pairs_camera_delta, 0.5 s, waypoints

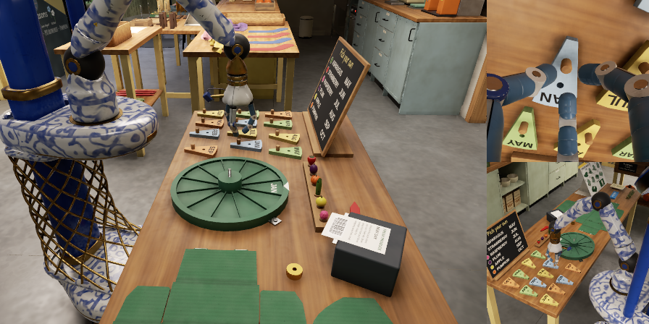R -16 -101 1113, 1 87 50, 32 -47 82, 23, tips 0 -20 147, 17 9 146, -17 10 146. Base. Camera 527, 0 -87 -50

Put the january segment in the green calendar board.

position x=+0 y=+11 z=+5 rotation rx=+0.0 ry=+0.1 rz=-0.2 grip=-1 thumb thumb_x=+0 thumb_y=+2 thumb_z=+0 index index_x=-1 index_y=+0 index_z=+1 middle middle_x=+1 middle_y=+0 middle_z=+1 | base forward=+0 left=+0 turn_left=+0.0
